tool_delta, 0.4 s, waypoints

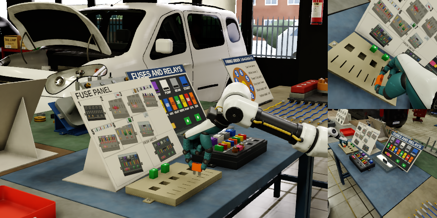R 96 390 1208, -1 100 0, -83 0 55, 13, tips 15 26 124, 16 65 125, 6 44 71, -10 40 63, -21 40 57. Base. Camera 457, 0 19 98, 100 -1 0

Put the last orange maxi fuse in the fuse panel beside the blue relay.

R436507456500500500487t502518495i503483494m500500495r500500497l501501497 B500500500
